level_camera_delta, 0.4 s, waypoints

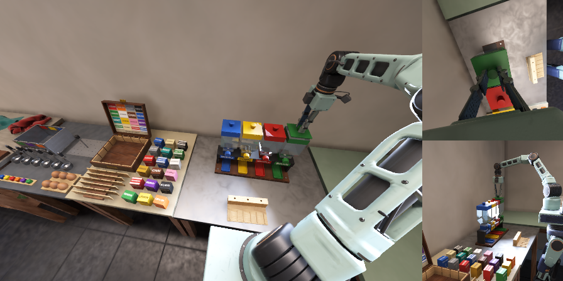R 431 447 504, 1 100 0, -15 0 -99, 26. Base. Camera 831, 0 74 68, 100 0 0

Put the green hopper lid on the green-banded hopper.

R500509501500500499493
